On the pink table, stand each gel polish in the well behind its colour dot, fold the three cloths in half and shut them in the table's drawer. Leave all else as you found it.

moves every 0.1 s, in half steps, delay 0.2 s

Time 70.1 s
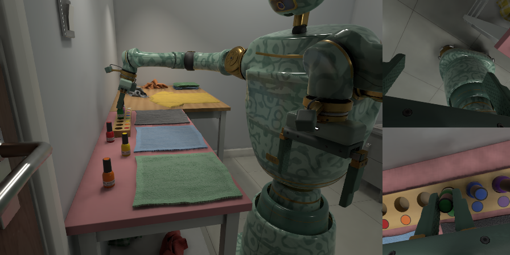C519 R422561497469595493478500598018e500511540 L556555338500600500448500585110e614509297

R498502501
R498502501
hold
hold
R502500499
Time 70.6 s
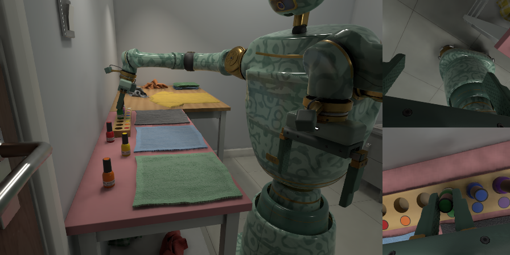C519 R421562497469595493478500598018e500512540 L556555338500600500448500585110e614509297

R502504499
R500506500
R500508500
R500514500
R501518502
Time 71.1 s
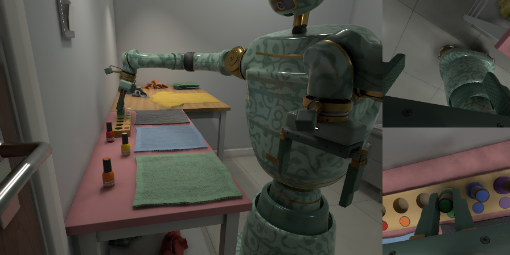C519 R421563497469595493478500598018e500512540 L556555338500600500448500585110e614509297

R501516502
R502512499
R502508499
hold
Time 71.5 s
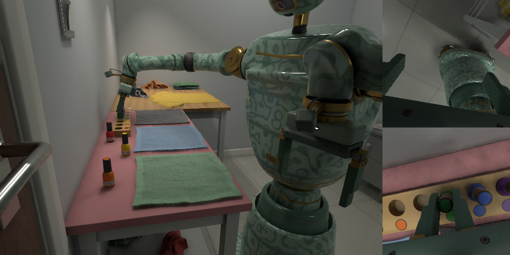C519 R421566497469595493478500598018e500513540 L556555338500600500448500585110e614509297

hold
R501500502500500500510
R501498502
hold
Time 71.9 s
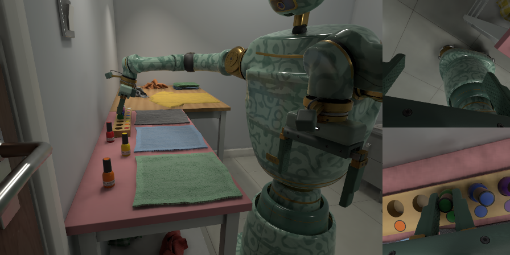C519 R421567497469595493478500598018e500512540 L556555338500600500448500585110e614509297

hold
hold
hold
hold
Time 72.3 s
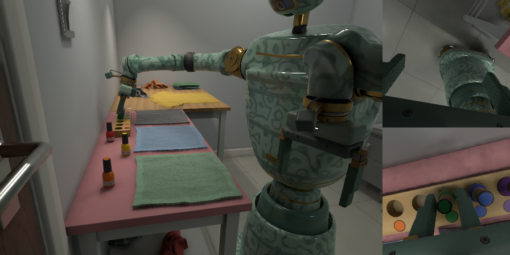C519 R421567498469595493478500598028e500512540 L556555338500600500448500585110e614509297

R500478500
R501454497
R505432491
R509424479500500500503
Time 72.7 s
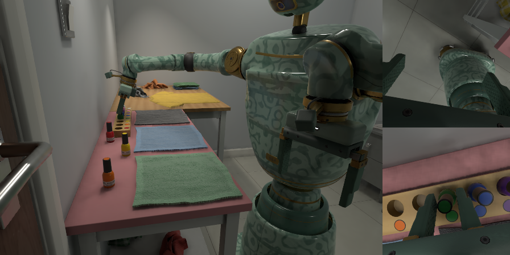C519 R421565497469595493478500598028e500512540 L556555338500600500448500585110e614509297

R520446453
R529476426
R533496414
R534500411
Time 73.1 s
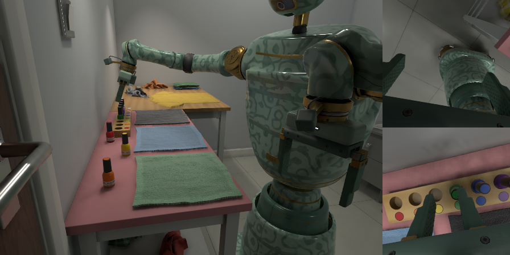C519 R424551490468595493478500598031e496517537 L556555338500600500448500585110e614509297

R534500411
R534498411498500501504
R534500411
R533500409
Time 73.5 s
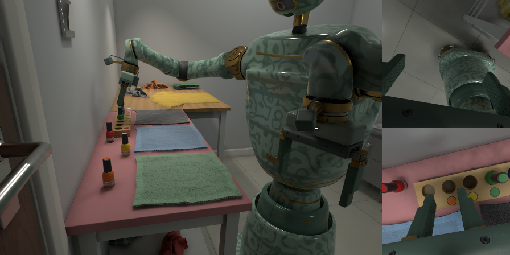C519 R431551471468594493478500598033e489525528 L556555338500600500448500585110e614509297

R533500409500500500500
R534498411500500500503
R534498411e466508432
R534500411e469508428
